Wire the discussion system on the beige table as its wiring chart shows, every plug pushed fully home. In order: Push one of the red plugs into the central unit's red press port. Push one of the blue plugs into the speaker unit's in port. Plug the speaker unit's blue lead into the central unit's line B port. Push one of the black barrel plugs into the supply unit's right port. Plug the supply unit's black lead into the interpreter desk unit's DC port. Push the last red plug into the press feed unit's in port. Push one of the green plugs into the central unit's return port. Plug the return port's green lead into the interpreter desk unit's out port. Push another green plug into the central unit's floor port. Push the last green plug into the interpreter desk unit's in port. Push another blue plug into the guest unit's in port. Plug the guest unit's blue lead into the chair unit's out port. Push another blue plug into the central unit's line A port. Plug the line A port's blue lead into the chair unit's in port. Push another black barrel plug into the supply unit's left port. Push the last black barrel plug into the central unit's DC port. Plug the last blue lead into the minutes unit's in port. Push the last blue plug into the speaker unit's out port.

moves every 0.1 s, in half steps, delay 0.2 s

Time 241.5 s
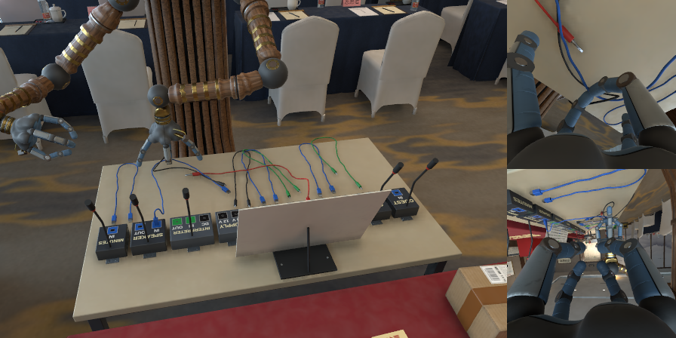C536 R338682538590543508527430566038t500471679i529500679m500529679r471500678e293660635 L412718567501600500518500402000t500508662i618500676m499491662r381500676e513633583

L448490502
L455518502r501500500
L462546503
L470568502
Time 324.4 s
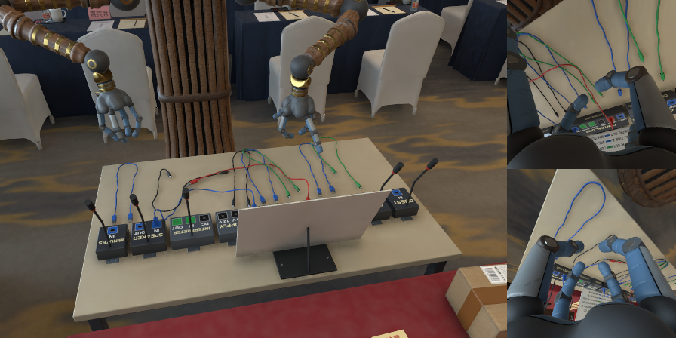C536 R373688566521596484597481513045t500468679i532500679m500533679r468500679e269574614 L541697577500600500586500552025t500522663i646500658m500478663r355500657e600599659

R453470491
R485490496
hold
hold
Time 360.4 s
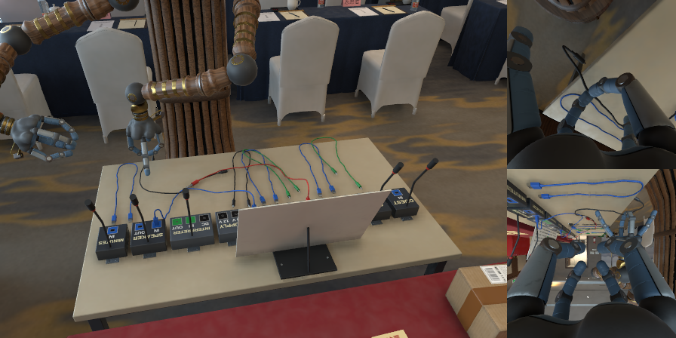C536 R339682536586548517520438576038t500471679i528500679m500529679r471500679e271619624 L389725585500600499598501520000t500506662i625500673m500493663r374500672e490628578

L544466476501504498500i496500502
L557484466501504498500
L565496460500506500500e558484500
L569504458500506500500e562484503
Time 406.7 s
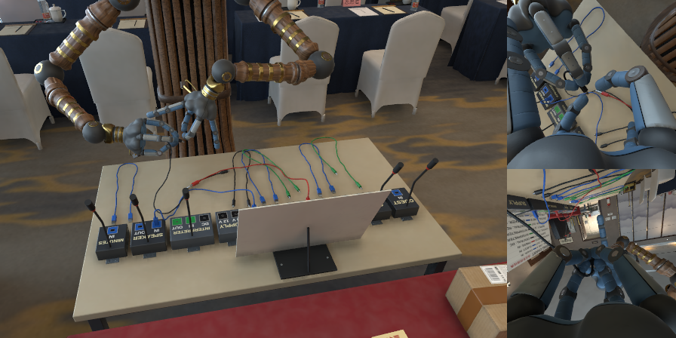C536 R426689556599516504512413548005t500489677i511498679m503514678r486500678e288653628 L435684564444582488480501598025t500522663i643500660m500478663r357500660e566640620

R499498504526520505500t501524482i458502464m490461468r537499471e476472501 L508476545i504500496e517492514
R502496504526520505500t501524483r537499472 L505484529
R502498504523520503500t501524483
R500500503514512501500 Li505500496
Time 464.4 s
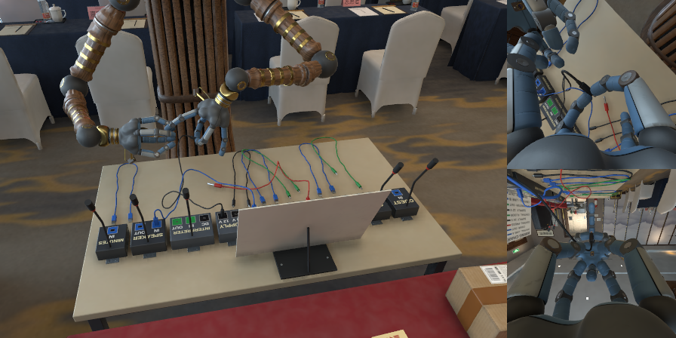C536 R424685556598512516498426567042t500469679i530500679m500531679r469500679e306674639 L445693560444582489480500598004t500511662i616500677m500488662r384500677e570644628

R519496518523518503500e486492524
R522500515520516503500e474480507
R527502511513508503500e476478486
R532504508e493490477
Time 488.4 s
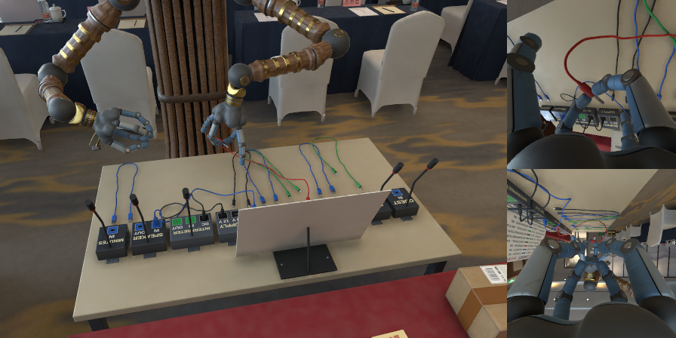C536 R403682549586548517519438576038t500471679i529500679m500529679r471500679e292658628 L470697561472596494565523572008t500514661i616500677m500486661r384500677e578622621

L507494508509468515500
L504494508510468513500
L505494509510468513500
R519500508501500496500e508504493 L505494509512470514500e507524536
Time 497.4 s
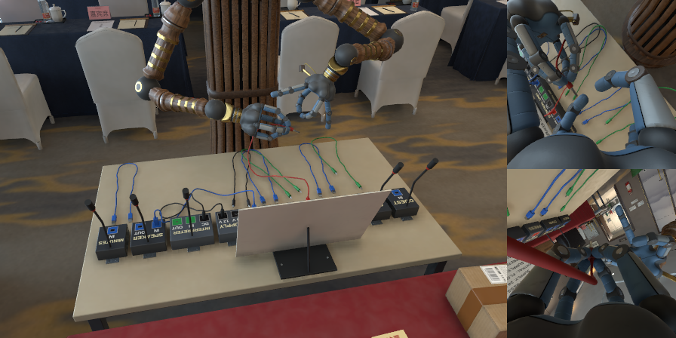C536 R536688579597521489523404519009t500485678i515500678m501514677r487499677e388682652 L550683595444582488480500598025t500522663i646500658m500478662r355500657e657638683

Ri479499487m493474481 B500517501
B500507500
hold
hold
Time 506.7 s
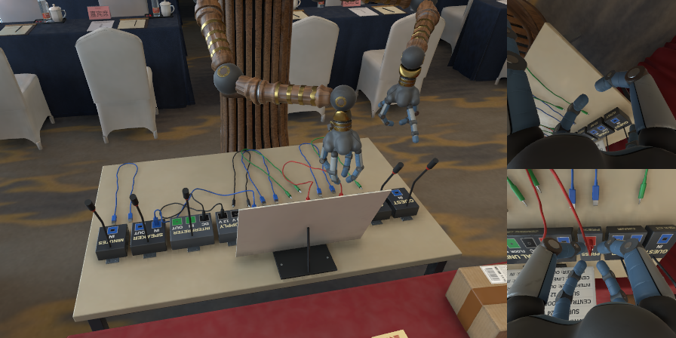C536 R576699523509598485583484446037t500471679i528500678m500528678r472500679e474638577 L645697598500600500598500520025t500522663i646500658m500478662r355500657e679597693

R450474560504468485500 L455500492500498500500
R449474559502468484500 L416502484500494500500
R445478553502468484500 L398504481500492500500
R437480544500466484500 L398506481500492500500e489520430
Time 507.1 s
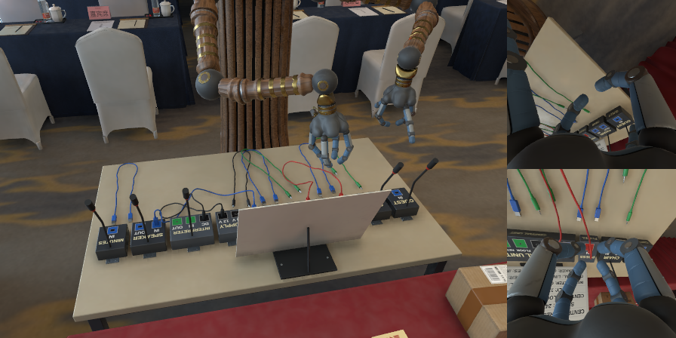C536 R566692536522597488590476465037t500471679i529500678m500528678r471500679e455646579 L636697596500600500598500522025t500522663i646500658m500478662r355500657e678599688

R426486536500466484500 L400506482500492500500e484524426
R414490529498468483500 L400504482500494500500e481528427
R407492521498470483500 L400502482500494500500e477530423
R402494517496468482500e405530550 L398502481500492500500e474530421
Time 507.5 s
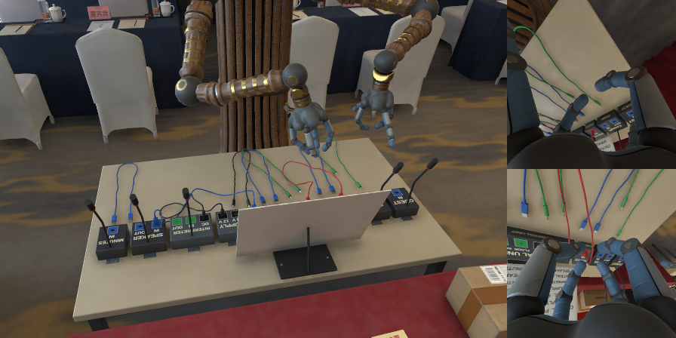C536 R554689543534594493593465485037t500471679i529500678m500528678r471500679e440653584 L617698592500600500596500528025t500522663i646500658m500478662r355500657e676603676

R401494516496468482500e407528557 L398504481500492500500e468532418
R401494516494470482500e415528563 L401506480500494500500e462532419
R402494514492470481500e423526569 L400506482500494500500e458532421
R402494514492470481500e431524571 L401504480499492502500e454530420
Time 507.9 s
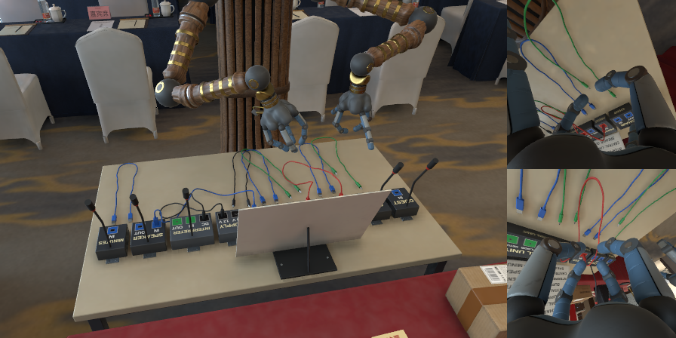C536 R531687548550587498586451511037t500471679i529500678m500528678r471500679e413663601 L592700587501600500594499534025t500522663i646500658m500478662r355500657e668611655

R402494514492472481500e439522571 L400504482499492502500e448528421
R402496517490472480500e444520571 L400504482500494500500
R401496516489472479500 L400504482500494500500
R402494514488474480500 L401504480499494502500
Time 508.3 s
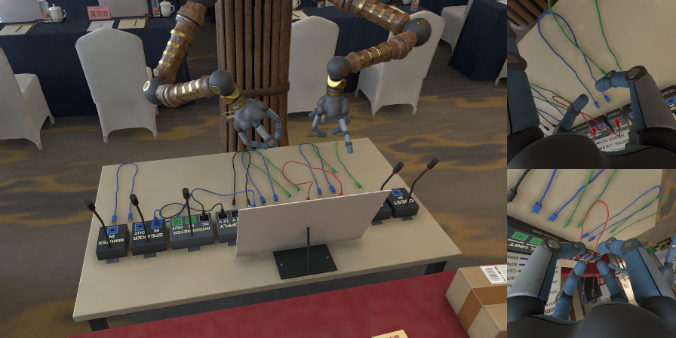C536 R512685550560580503575442530037t500471679i529500678m500528678r471500679e402667614 L572701583500600500592500539025t500522663i646500658m500478662r355500657e660616642

R404494516488474480500 L401504480499492502500
R404496516486474479500 L402504482500492500500e425522431
R404496516486474479500 L402506482499494502500e424516435
R404496516486476479500 L402504482499494502500e422516441
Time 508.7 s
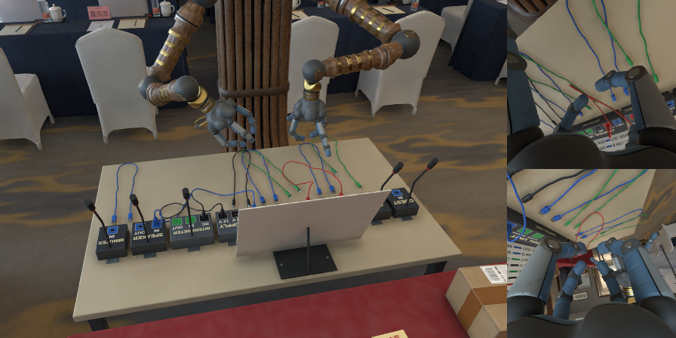C536 R489684554573568509555435552037t500471679i529500678m500528678r471500679e391672634 L547702578501600501589499545025t500522663i646500658m500478662r355500657e641623621

R404494516485478478500 L401504483499492502500e417518444
R404494516483478476500 L402506482497492500500e416516449
R405496514483478476500 L408508484497494500500e418516456
R412496515483482479500 L417510486499494502500e426514465
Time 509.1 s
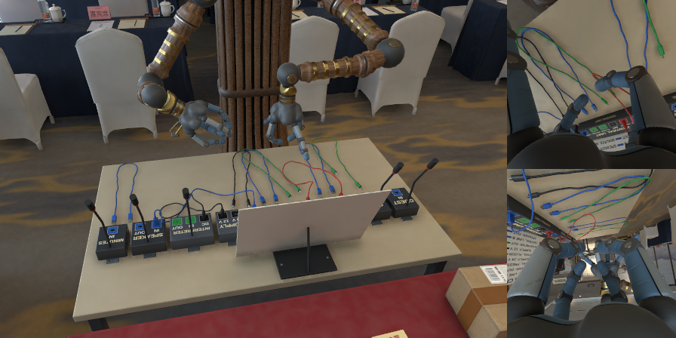C536 R467682558582556514533435568037t500471679i529500678m500528678r471500679e387674645 L525704573501600500587499550025t500522663i646500658m500478662r355500657e622627608

R447496509490488487500 L452508493
L487500500
R505498504500498500500
L506498502
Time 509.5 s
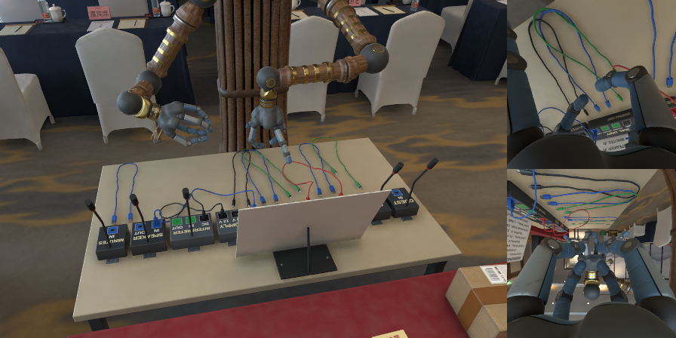C536 R455681559586548517520438576037t500471679i529500678m500528678r471500679e385673648 L513705571501600501585499552025t500522663i646500658m500478662r355500657e612628603

R500500503
hold
L502500501
R502500501
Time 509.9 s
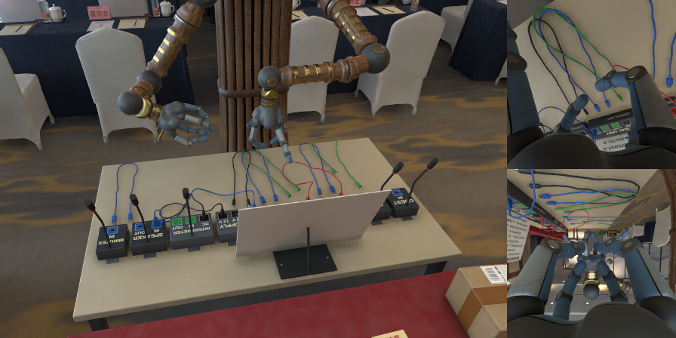C536 R456681560586548517520438576037t500471679i529500678m500528678r471500679e385673648 L514705571500600500585500552025t500522663i646500658m500478662r355500657e612628604

hold
L503498502
hold
hold
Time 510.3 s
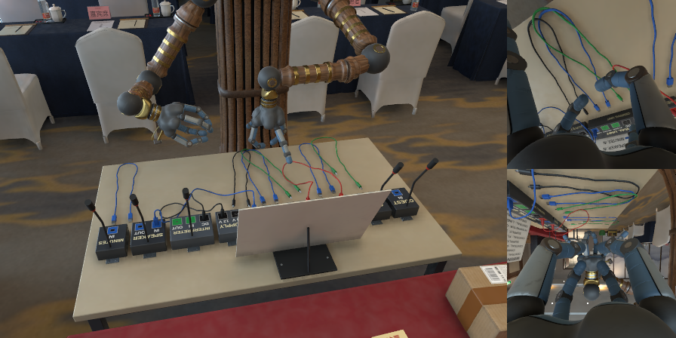C536 R455682559586548517520438576037t500471679i529500678m500528678r471500679e385673648 L514705571500600500585500552025t500522663i646500658m500478662r355500657e612629604

L520504465
L537510430500498500500t500496498i499500501m500505497r501500502
L542518424t500498500i500500499m500502500r499500500e502492497
L535528436499498502500t500498499i499500500m500503499r501500501e500496497
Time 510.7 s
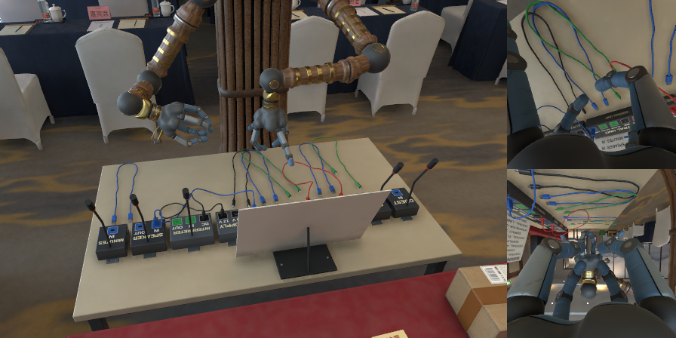C536 R455682560586548517520438576037t500471679i529500678m500528678r471500679e385673648 L518706563500600500585499553023t500521662i646500658m500479662r354500657e613628604

L527540453t500494496i497500502m500509495r505500504
R502498504 L518554471t500499500i503500497m500501500r501500500
L510570487t500497499i503500497m500505498r499500499
L504578498t500503503i503500498m500496504r497500497
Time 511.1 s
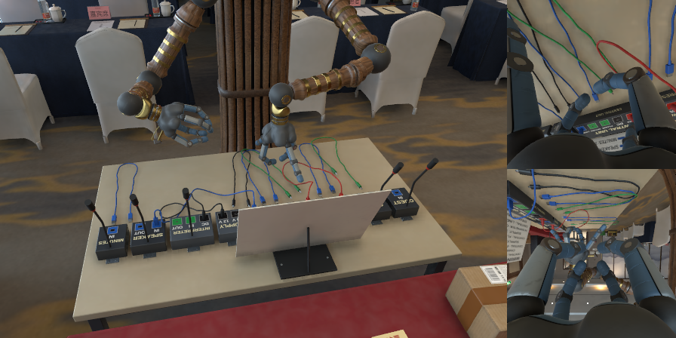C536 R455682559586548517520438576037t500471679i529500678m500528678r471500679e385674648 L524716552500600501585500553011t500516660i639500664m500485659r361500664e612630604

L500576503t500502502i503500498e479532507
L499566504i505500496
L500552503i505500495r495500496
L502540504
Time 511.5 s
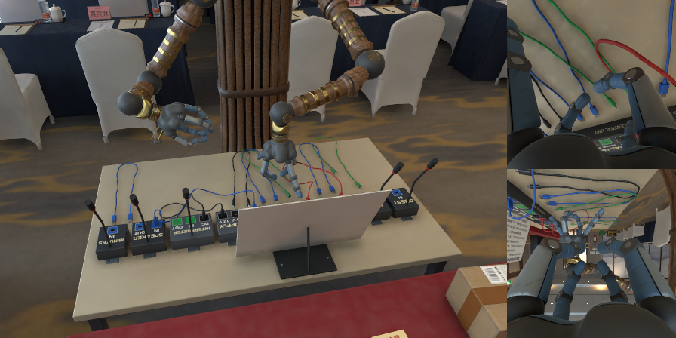C536 R456682560586548517520438576037t500471679i529500678m500528678r471500679e385674648 L524732551500600501585500553017t500519663i641500662m500482662r363500665e609637606

L502522504i503500497r494500495
Li502500498r495500496
Lr495500496
Lt500498501m500502501
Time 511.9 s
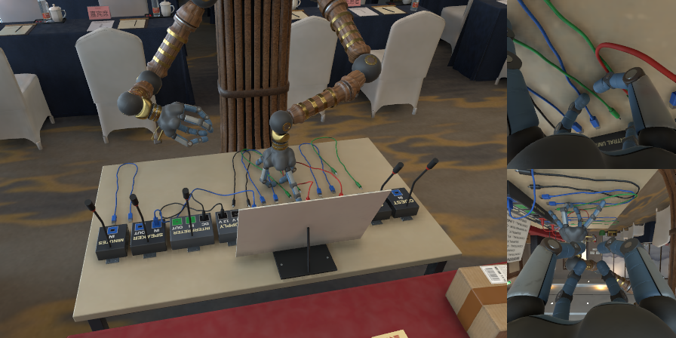C536 R456682560586548517520438576037t500471679i529500678m500528678r471500679e385674648 L524738551500600500585500553017t500519663i645500658m500482662r358500661e608640607

Lt500495501m500504501
Lt500495500
Lt500495500m500505500
Lt500495500m500505500
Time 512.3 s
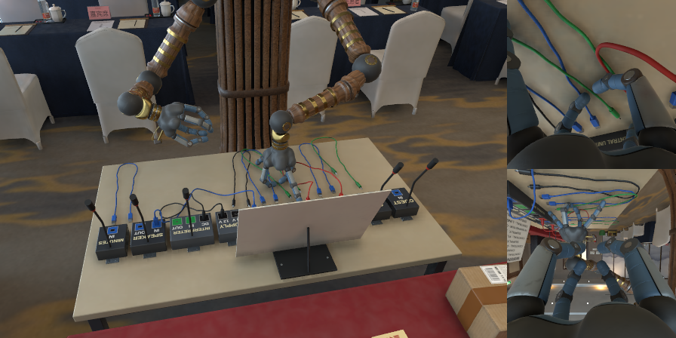C536 R456682560586548517520438576037t500471679i529500678m500528678r471500679e385674648 L524737551500600500585501553010t500514663i646500657m500484663r356500659e608640608

Lt500495500m500505500
Lt500495500m500505500
Lt500495500m500505500
Lt500495500m500500499
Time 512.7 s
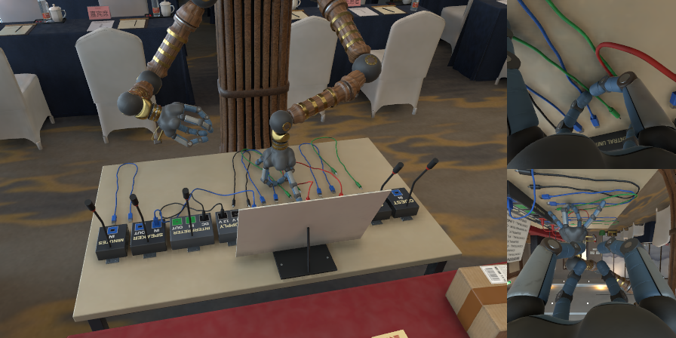C536 R456682560586548517520438576037t500471679i529500678m500528678r471500679e385674648 L524737551499600500585501553000t500508663i646500657m500489663r356500659e608640608

Lm500500499
Lt500496496i498500502m500509494r500500499
Lt500492492i494500505m500517488r503500503
L500500503t500489489i492500506m500522483r507500505
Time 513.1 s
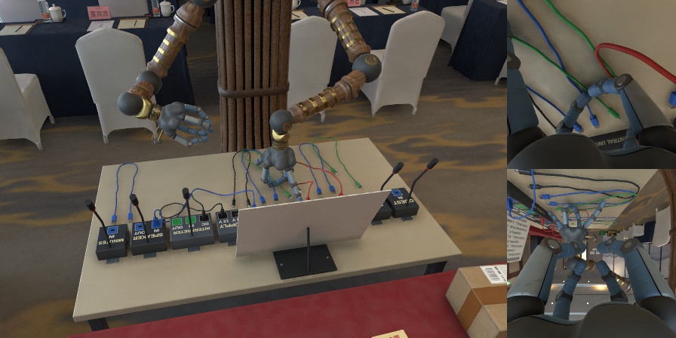C536 R456682560586548517520438576037t500471679i529500678m500528678r471500679e385674648 L524737551500600500585501553000t500505663i645500658m500488663r357500660e608640608

L501482506i492500506r507500506
L501460506i492500506r508500506
L499442507i492500505r508500505e507472488
L499432507i492500505r508500505e510464485
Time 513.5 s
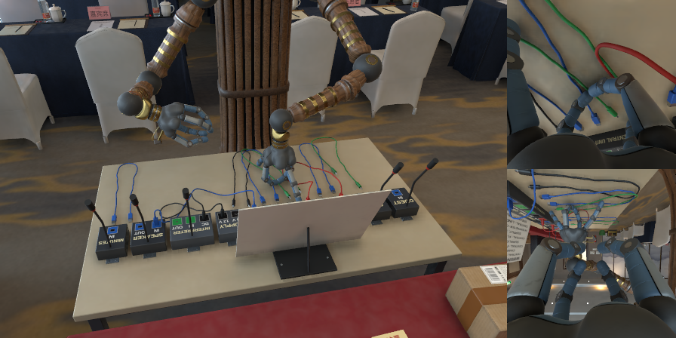C536 R456682559586548517520438576037t500471679i529500678m500528678r471500679e385674648 L524734551500600500585501553000t500506663i636500665m500490663r365500667e609638607

L499426512i492500505r507500504
L496424518i493500504r508500505
L492428529501504498500i493500504r507500504
L489438543501508498500i493500504
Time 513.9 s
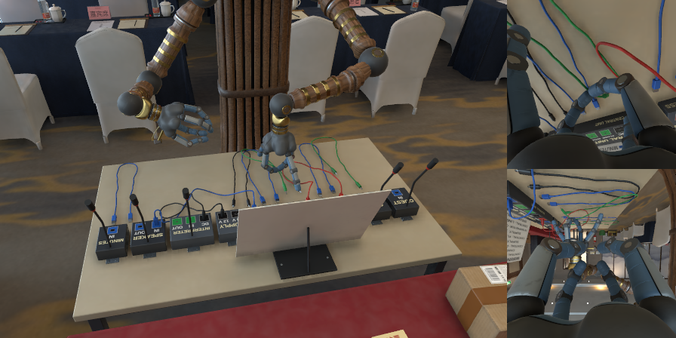C536 R456682560586548517520438576037t500471679i529500678m500528678r471500679e385674648 L523720553500600499585501553000t500506663i627500671m500490663r374500672e612633606

L485454554502510501500i494500503e508482496
L483470560502512501500i494500503r502500501e505488497
L484494556501510498500i495500503r502500501
L487518546501506498500i497500502
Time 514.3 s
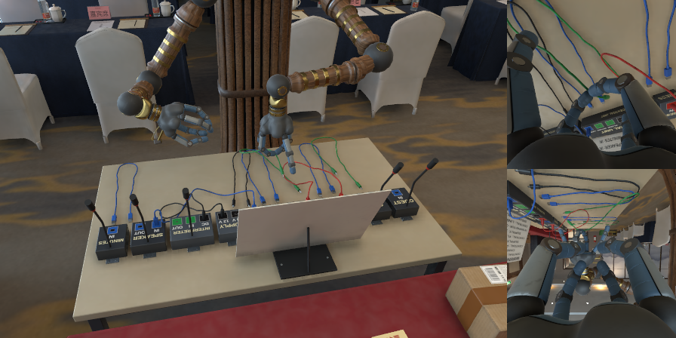C536 R456682560586548517520438576037t500471679i529500678m500528678r471500679e385673648 L520707564500600499588501547000t500506663i619500675m500490663r379500675e616627605

L491544531r502500500
L495564519
L498572516r502500501e489534514
L498572516r502500501e490530513
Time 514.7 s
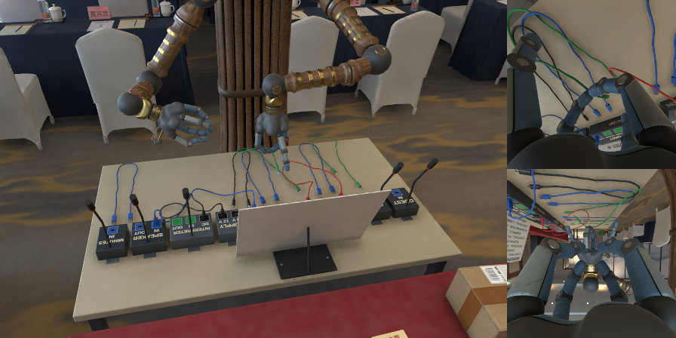C536 R456682560586548517520438576037t500471679i529500678m500528678r471500679e385674648 L517716571501600500590500545000t500506663i616500677m500490663r382500676e614633607

L496568518e489534514
L496560518m500519484e490532513
L499536512t500493492i508500496m500514489r493500496e494518508
Lt500503497i517500491m500502496r481500489
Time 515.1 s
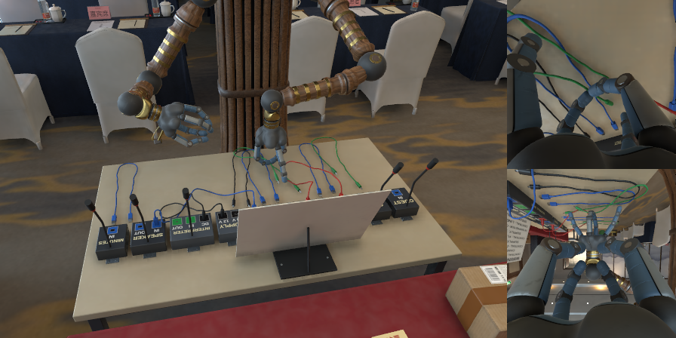C536 R456682560586548517520438576037t500471679i529500678m500528678r471500679e385673648 L517730574501600500590499545000t500506663i616500677m500490663r384500677e613638609

Lt500509499i527500483m500494499r478500486
L500498503t500509501i523500484m500492501r483500489
Lt500507501i513500490m500492502r488500492
L500492503t500503501r492500494
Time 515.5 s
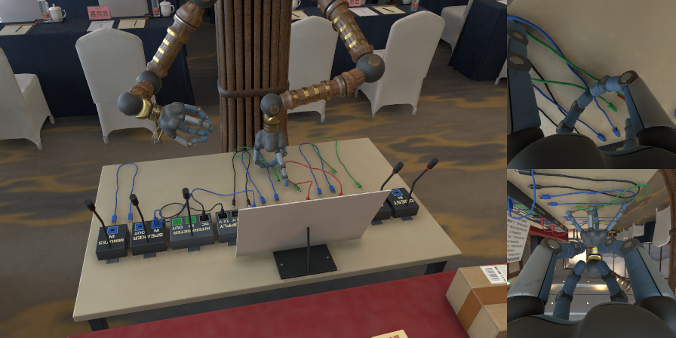C536 R456682560586548517520438576037t500471679i529500678m500528678r471500679e385673648 L517733575500600500589500545005t500513662i638500665m500488661r365500666e612640610

L500458503t500505500m500494500r495500496
L502422501i501500499
L505410497m500497500e512458481
L507416491e510456480
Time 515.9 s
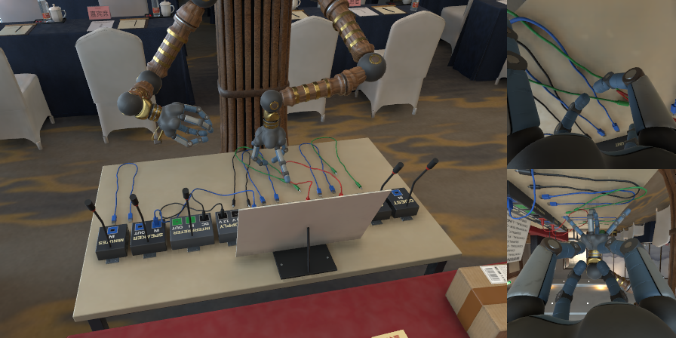C536 R456682559586548517520438576037t500471679i529500678m500528678r471500679e385674648 L516727575500600500589500545020t500520663i645500658m500480662r355500658e613639610

L513432474500502500500e506460482
L518450458502504501500
L525470443502506501500i502500498
L531492435501506498500
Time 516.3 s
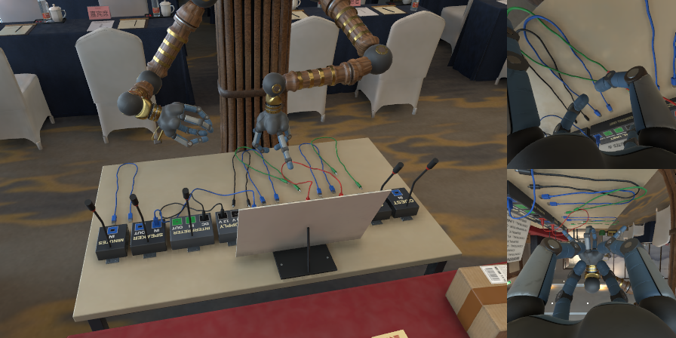C536 R456682560586548517520438576037t500471679i529500678m500528678r471500679e385674648 L518710571500600499590500544023t500521663i645500659m500479662r354500658e616630606

L526516441500504500500
L519536456500504500500
L513558474e486518502
L507570488497500500500e486524504
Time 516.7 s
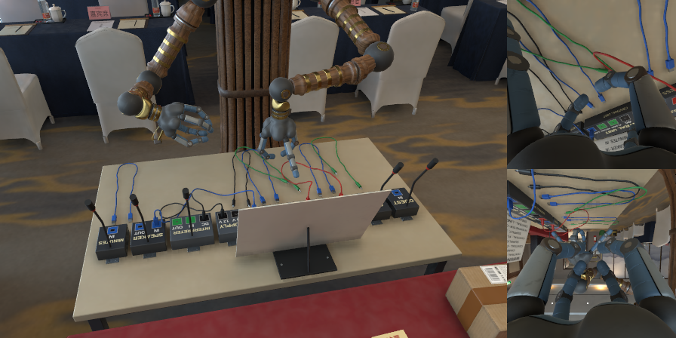C536 R456682559586548517520438576037t500471679i529500678m500528678r471500679e385674648 L524712556500600501592499540023t500521663i644500659m500479662r354500658e615628605

L504546498
L503514502
hold
hold
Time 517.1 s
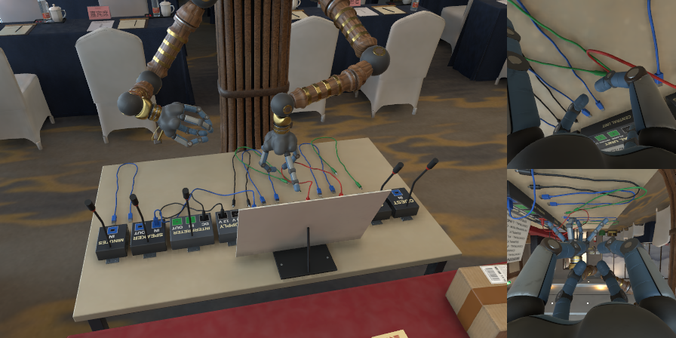C536 R456682559586548517520438576037t500471679i529500678m500528678r471500679e385674648 L525722554500600500592500540023t500521663i644500659m500479662r354500658e613631606

hold
hold
L500524510500484500500i502500498
L496548518500470500500t500497498i501500499m500505497r501500501
L495552519500466500500t500498500i502500498m500502500r500500499
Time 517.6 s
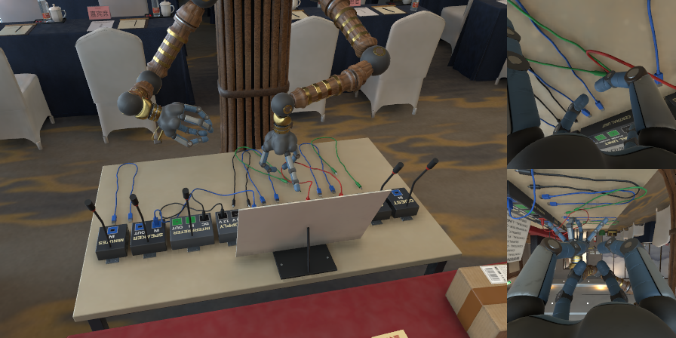C536 R456682560586548517520438576037t500471679i529500678m500528678r471500679e385674648 L525722554500600500592500540023t500521663i644500659m500479662r354500658e614631606

L498546516498470499500t500498499i502500498m500503499r501500500
L499542512497482500500t500494496i499500501m500508495r503500503
L499534507t500499500i503500497m500501500r497500497
L502518504500500500500t500498499i501500499m500504498r498500498e493504499
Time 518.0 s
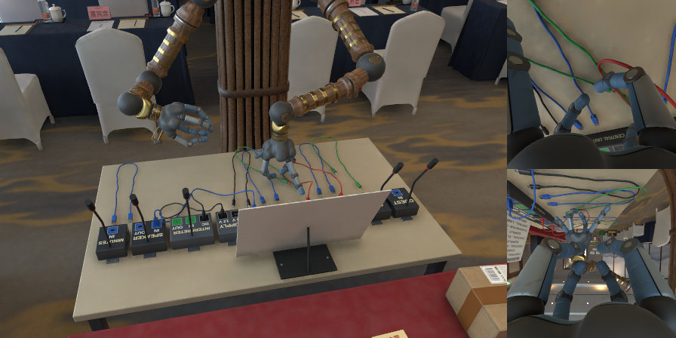C536 R456682560586548517520438576037t500471679i529500678m500528678r471500679e385674648 L524734558500600500579499561017t500519662i643500661m500482661r358500662e611641610

Lt500503503i504500496m500496504r496500496e495496496
Li505500496
Lt500501503m500499503
L502500504t500498502i503500497m500503501
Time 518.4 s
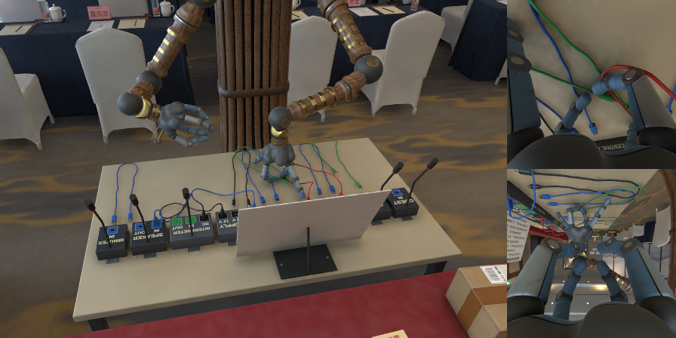C536 R455682560586548517520438576037t500471679i529500678m500528678r471500679e385673648 L524738558500600500578500562012t500516661i642500661m500484661r356500659e610642610

Lt500497502i501500499m500504501
Lt500496501m500505500
Lt500495500m500505500
Lt500495500m500505500
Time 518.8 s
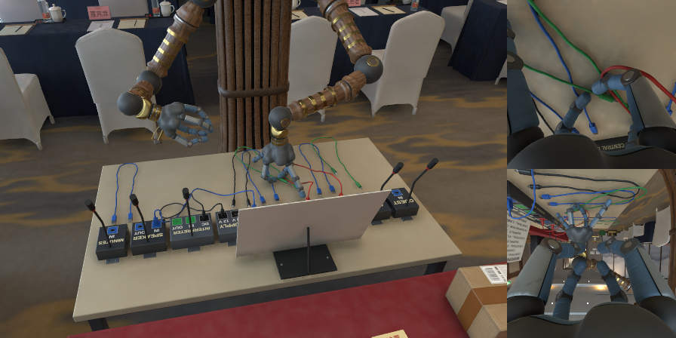C536 R456682560586548517520438576037t500471679i529500678m500528678r471500679e385673648 L524738558500600500578500562008t500514663i646500658m500486663r354500657e610642610

Lt500495500m500505500
Lt500495500m500505500
Lt500498498m500504497
Lt500493494i495500504m500512491r505500504
